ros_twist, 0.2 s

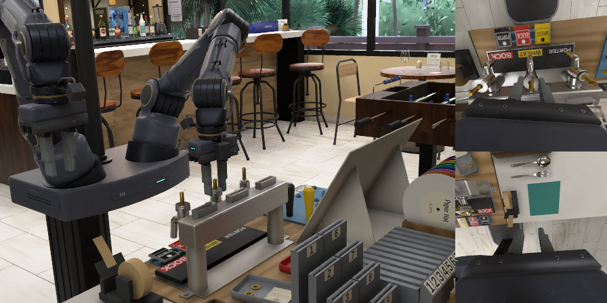R 430 -412 311, 0 0 -100, 0 -100 0, 30. L 477 -42 173, 0 0 -100, 18 98 0, 31. Base. Camera 1292 -952 579, -63 74 -25, 77 64 -4

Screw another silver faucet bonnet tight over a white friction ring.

right_twist: {linear: {x: 0.000, y: 0.000, z: 0.000}, angular: {x: 0.00, y: 0.00, z: 0.00}}
right_gripper: {position: 0.030}
left_twist: {linear: {x: 0.000, y: 0.000, z: 0.000}, angular: {x: 0.00, y: 0.00, z: -0.17}}
left_gripper: {position: 0.042}
cmd_vel: {linear: {x: 0.000, y: 0.000}, angular: {z: 0.00}}
